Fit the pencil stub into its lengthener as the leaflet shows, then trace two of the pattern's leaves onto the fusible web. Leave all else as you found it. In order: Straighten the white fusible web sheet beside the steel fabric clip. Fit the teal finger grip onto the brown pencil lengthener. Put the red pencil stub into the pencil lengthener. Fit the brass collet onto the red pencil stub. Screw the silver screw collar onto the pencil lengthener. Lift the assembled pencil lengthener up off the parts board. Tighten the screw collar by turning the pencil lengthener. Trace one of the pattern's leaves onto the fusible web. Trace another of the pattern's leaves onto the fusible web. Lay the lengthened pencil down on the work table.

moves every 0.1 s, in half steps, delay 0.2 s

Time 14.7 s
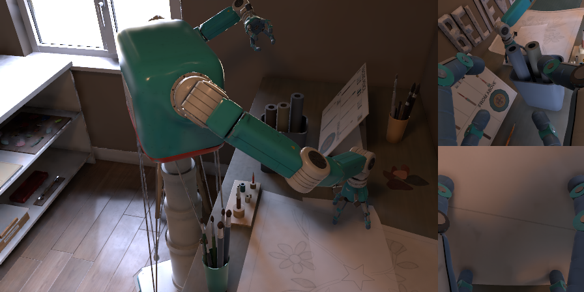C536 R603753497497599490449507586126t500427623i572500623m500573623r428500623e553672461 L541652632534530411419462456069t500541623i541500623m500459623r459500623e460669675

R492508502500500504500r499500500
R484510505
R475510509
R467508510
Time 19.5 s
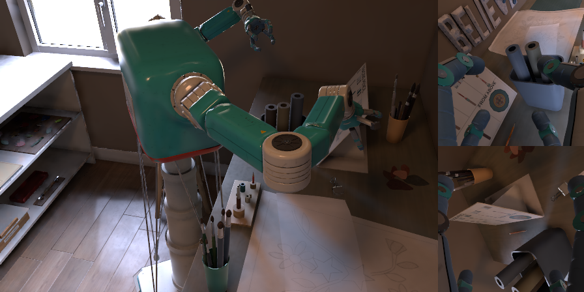C536 R593664500546570554412546516126t500427623i572500623m500573623r428500623e530624410 L541652632534530411419462456069t500541623i541500623m500459623r459500623e459669675

hold
hold
R496498498
hold
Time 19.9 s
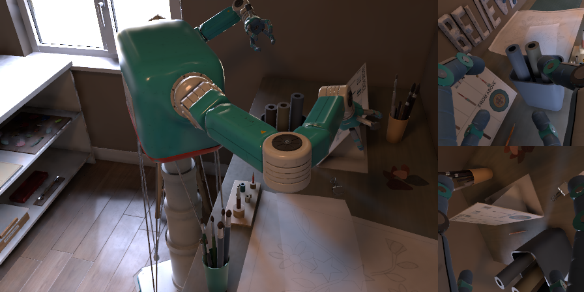C536 R593664500546571554412545516126t500427623i572500623m500573623r428500623e530624410 L541652632534530411419462456069t500541623i541500623m500459623r459500623e459669675

hold
hold
B499500496
B495500486
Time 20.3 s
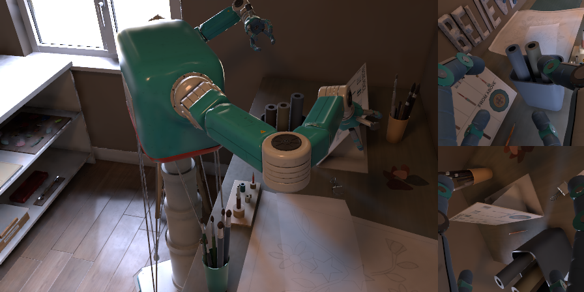C536 R593664500546571554412545516126t500427623i572500623m500573623r428500623e530624410 L541652632534530411419462456069t500541623i541500623m500459623r459500623e459669675

B489500469
B484500453
R493494496 L496496495 B481499442
L501498498 B478497433
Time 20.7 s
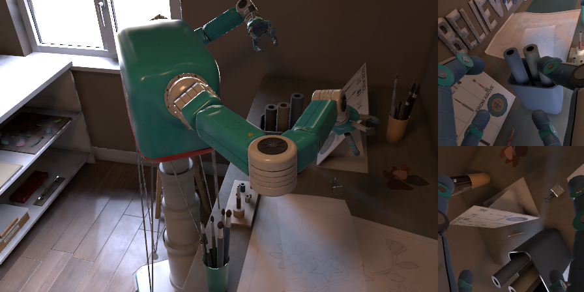C536 R588664492549571551413545521126t500427623i572500623m500573623r428500623e522624407 L543652627529530409416462461069t500541623i541500623m500459623r459500623e462669675

R503500499 B477497425
R498498499 L500498500 B477496418
R496496498 B478495419
B481493421
